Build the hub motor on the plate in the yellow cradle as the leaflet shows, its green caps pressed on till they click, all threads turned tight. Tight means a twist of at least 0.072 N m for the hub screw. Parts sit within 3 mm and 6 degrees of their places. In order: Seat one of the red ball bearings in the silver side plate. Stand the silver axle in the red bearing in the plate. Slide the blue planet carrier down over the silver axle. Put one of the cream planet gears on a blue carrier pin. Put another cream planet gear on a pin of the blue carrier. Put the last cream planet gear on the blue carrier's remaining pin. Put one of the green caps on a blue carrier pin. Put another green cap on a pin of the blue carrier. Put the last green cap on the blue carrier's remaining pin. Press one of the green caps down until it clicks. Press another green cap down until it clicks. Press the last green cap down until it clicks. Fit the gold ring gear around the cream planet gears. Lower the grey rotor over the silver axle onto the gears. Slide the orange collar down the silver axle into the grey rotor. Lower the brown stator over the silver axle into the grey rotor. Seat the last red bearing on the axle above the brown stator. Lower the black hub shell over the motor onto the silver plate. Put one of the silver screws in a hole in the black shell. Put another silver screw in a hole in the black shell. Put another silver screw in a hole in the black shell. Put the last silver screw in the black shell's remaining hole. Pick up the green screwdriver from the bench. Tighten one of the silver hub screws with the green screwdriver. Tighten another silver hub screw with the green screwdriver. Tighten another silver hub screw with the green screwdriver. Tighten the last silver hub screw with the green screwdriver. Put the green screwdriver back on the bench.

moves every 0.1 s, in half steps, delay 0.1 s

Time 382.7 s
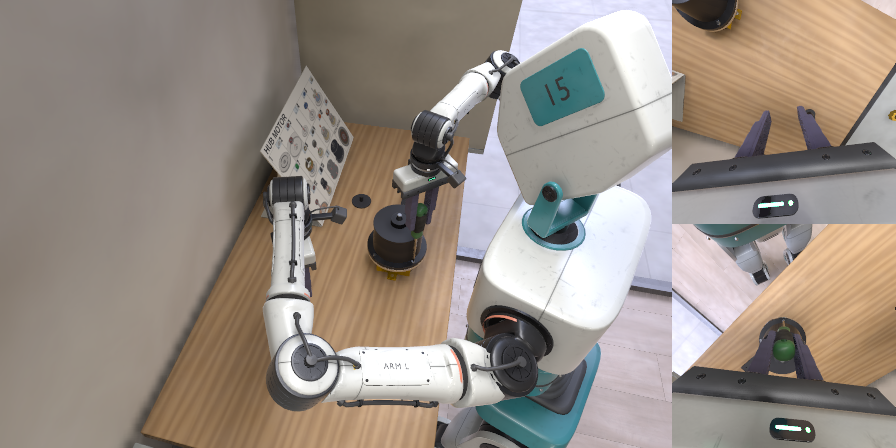C549 R535710430500600500405500468032e582650488 L469711392500600500525500403050e477653318

R500504500500608500500
R502504501500610500500
R502504501500610500500e515470492
R502504501500608500500
R502504499500608500500
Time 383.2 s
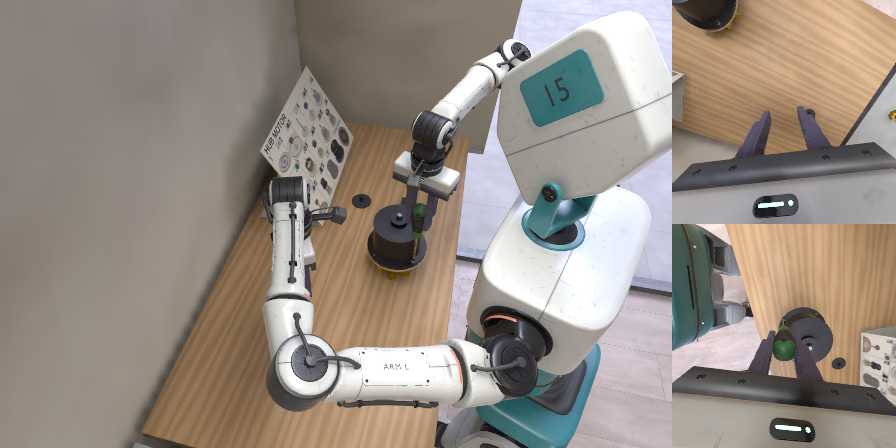C549 R535710430500600500425500566032e585642486 L469711392500600500525500403050e477654318

R501504498500610500500e512468485
R501504498500610500500
R501504498500608500500
R501504498500608500500e514466481
R501504498500610500500
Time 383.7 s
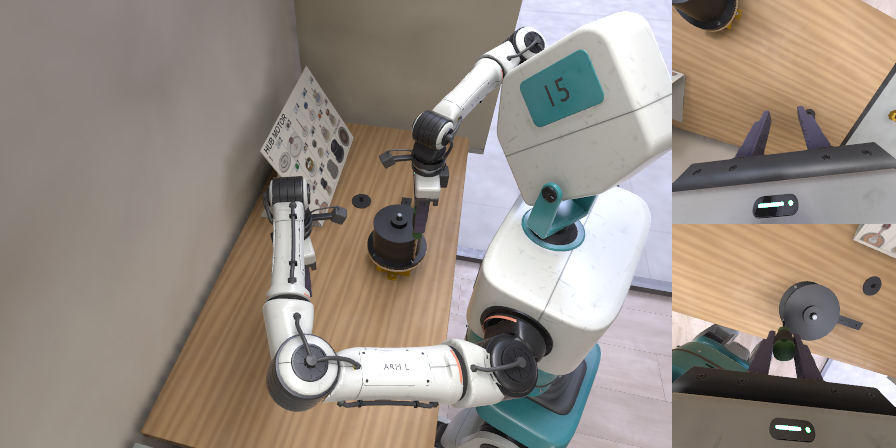C549 R535710430500600500519500598032e589634482 L469711392500600500525500403050e477654318

R501504498500610500500
R501504498500608500500
R501504498500606500500e514462471
R501504498500594500500
R500504500500574500500
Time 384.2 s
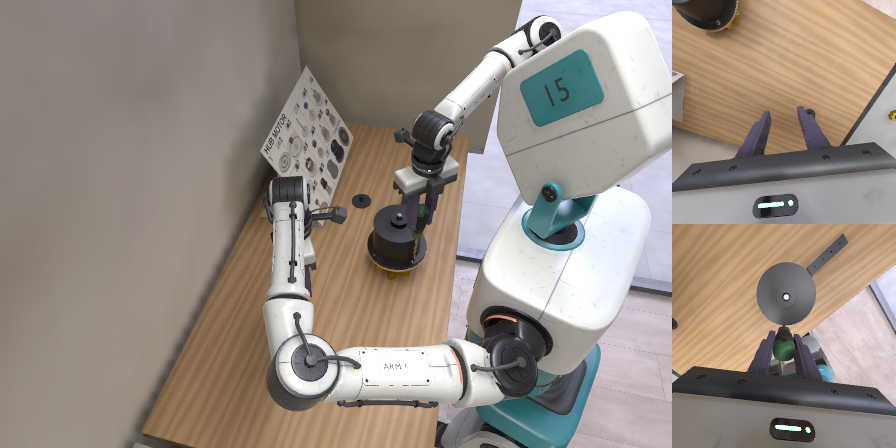C549 R535710430500600500594500534032e592624475 L469711392500600500525500403050e477653318

R500504500500542500500
hold
hold
R500496500
R500488500500494500500
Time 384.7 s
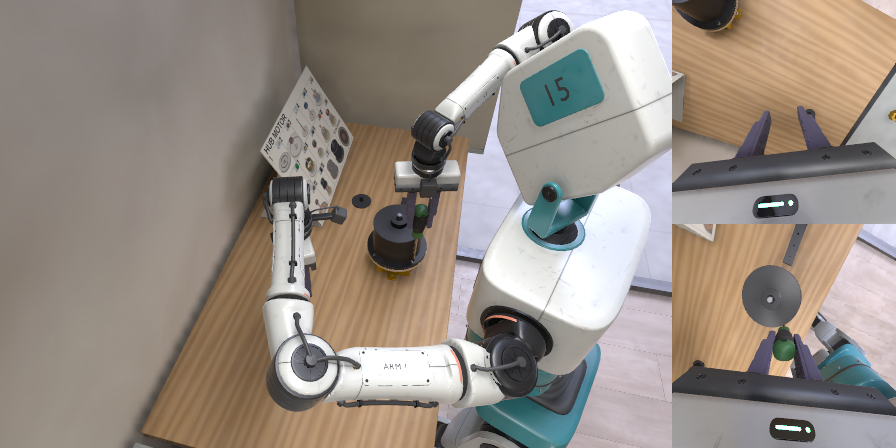C549 R535710430500600500600500499032e594621472 L469711392500600500525500403050e477653318

R500488500500470500500
R500496500500440500500
R500500500500414500500
R502500501500400500500
R501500502500394500500e489532524
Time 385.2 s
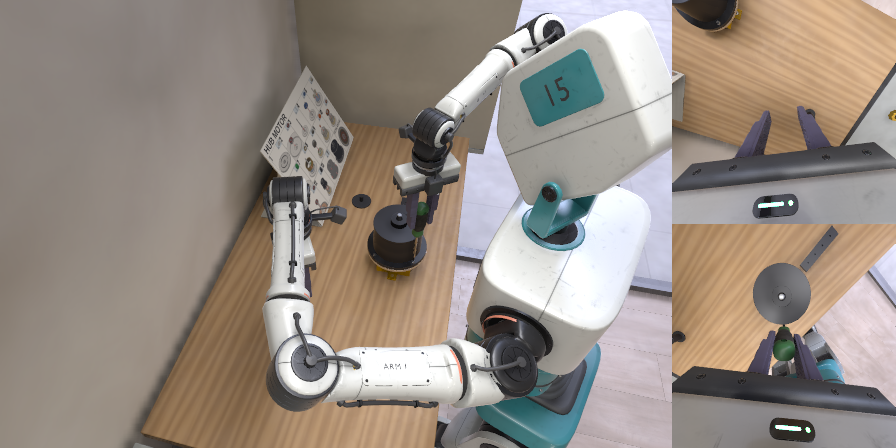C549 R535708430500600500592500540032e593625476 L469711392500600500525500403050e477653318

R499500502500392500500
R498500499500392500500
R500500500500392500500
R499500502500392500500e487530517
R499500502500392500500
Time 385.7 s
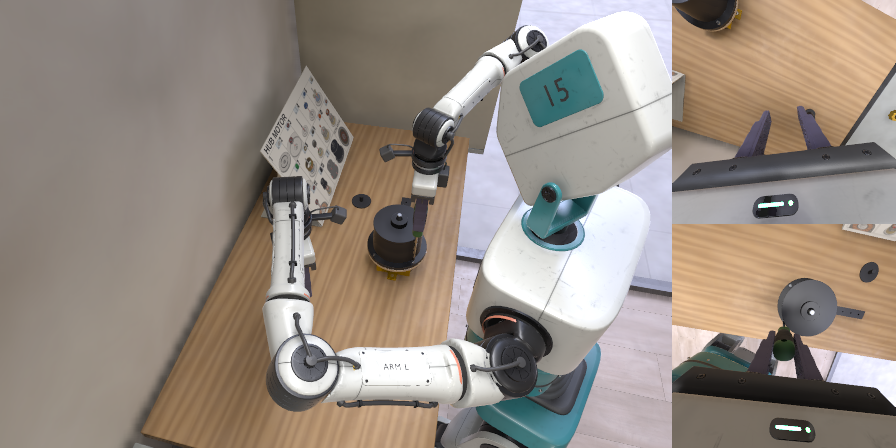C549 R535708430500600500513500599032e589634483 L469711392500600500525500403050e477654318

R500500500500392500500
R500500500500392500500e487528511
R498500499500392500500
R498500499500392500500
R500500500500392500500e488528507
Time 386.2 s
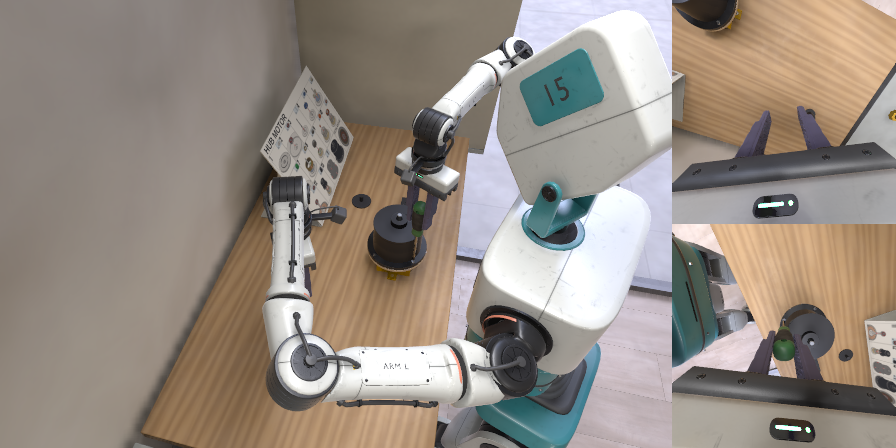C549 R535708430500600500421500561032e585643486 L469711392500600500525500403050e477653318

R498500499500392500500
R500500500500390500500
R500500500500390500500e487524503
R501500498500392500500
R499500498500392500500
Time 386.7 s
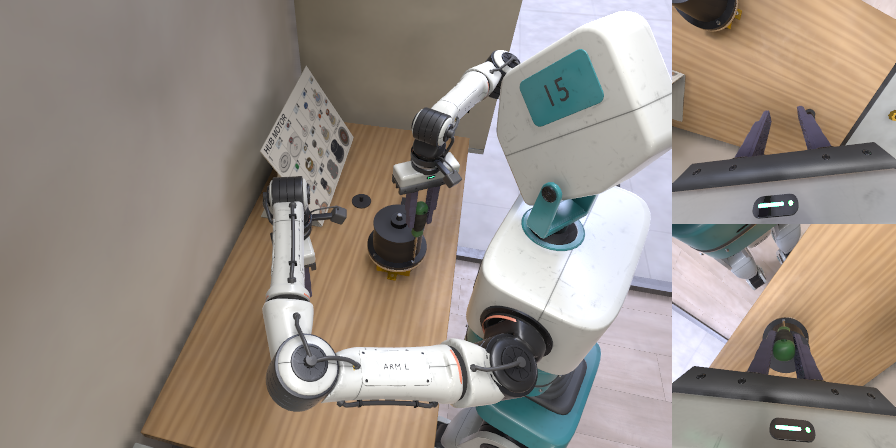C549 R535708430500600499407500462032e582651488 L469711392500600500525500403050e477653318

R501500498502392501500
R501500498502394501500e488518499
R500500500500408500500
R500498500500428500500e502492499
R500500500500458500500
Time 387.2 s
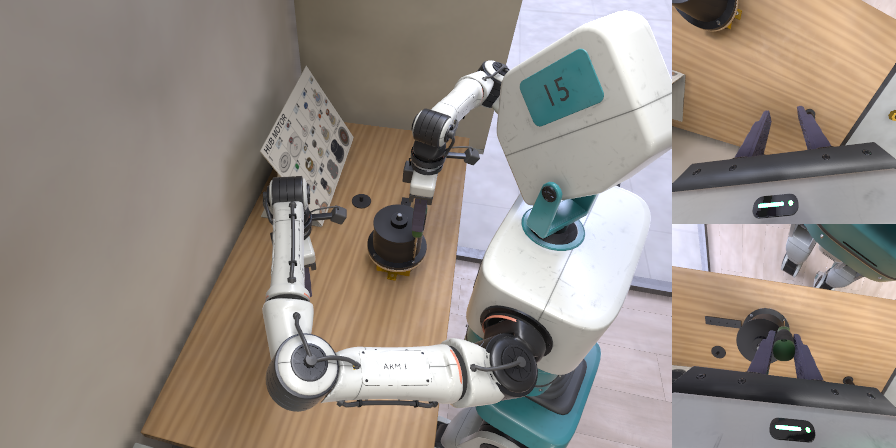C549 R535708430500600500481500402032e579657489 L469711392500600500525500403050e477653318

hold
R500500500500498500500
hold
hold
R501506498
R500514500500504500500
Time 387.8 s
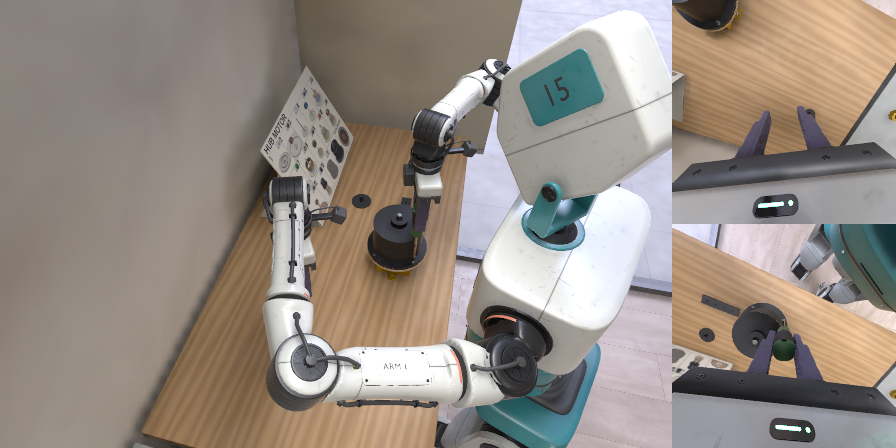C549 R535708430500600500499500400032e579656489 L469711392500600500525500403050e477653318

R500512500500530500500e506492502
R500504500500560500500e509480498
R500504500500584500500
R499504502498602499500
R499504502498608499500
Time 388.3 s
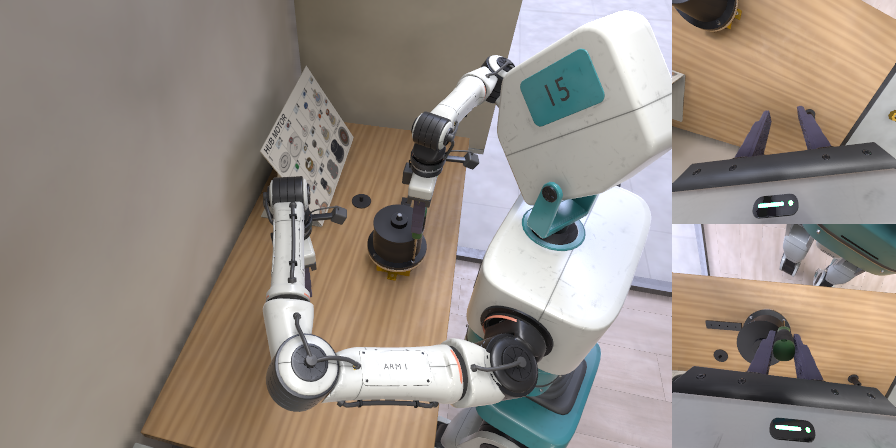C549 R535710430500600500460500409032e580653489 L469711392500600500525500403050e477654318

R500504500500608500500e512472495
R500504500500610500500
R502504501500610500500
R502504501500610500500e514472494
R502504501498610499500
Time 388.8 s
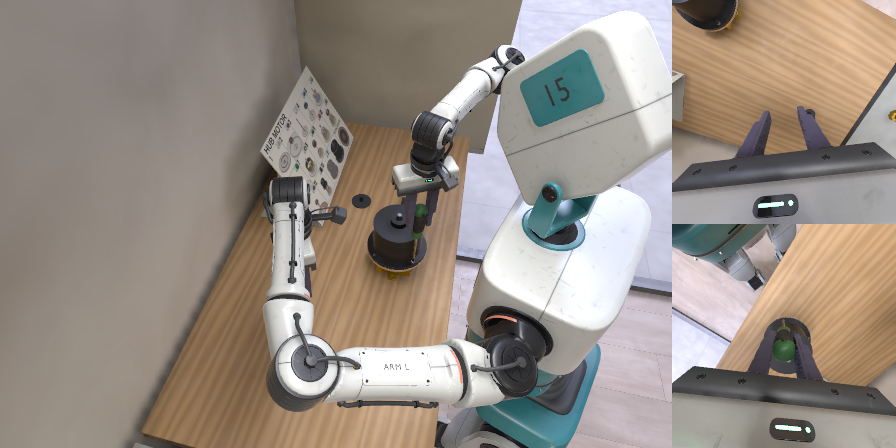C549 R535710430500600500401500488032e583646487 L469711392500600500525500403050e477653318

R502504501498610499500
R500504500500608500500e513468489
R501504498500608500500
R501504498500610500500
R502504499500610500500e515466483
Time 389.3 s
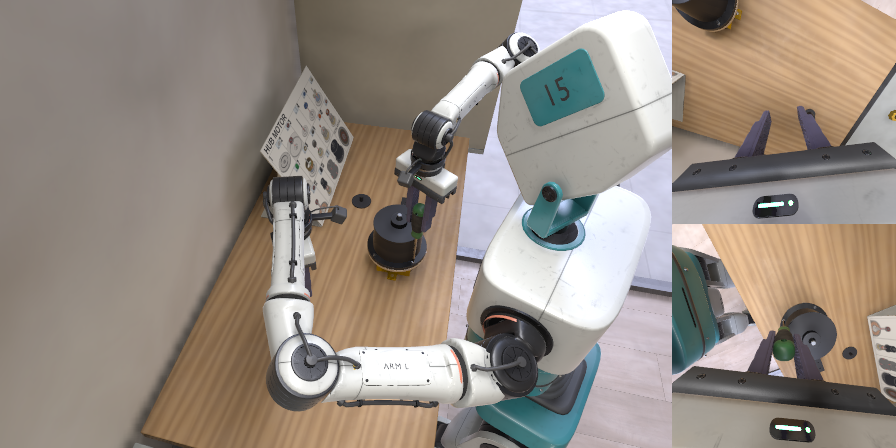C549 R535710430500600500440500580032e587638484 L469711392500600500525500403050e477653318

R502504499500610500500
R501504498500610500500
R501504498500608500500e513466477
R501504498500608500500
R501504498500610500500
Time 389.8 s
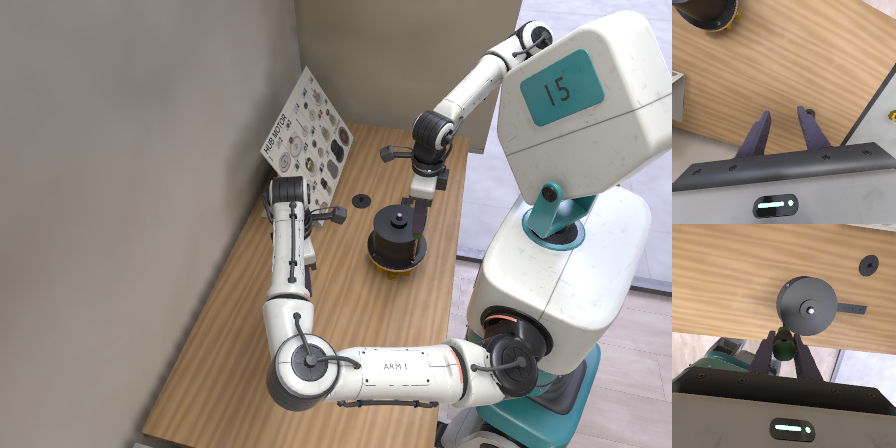C549 R535710430500600500529500596032e591629479 L469711392500600500525500403050e477653318

R501504498500610500500e513462468
R500504500500606500500
R500504500500594500500
R500504500500574500500
R500504500500542500500
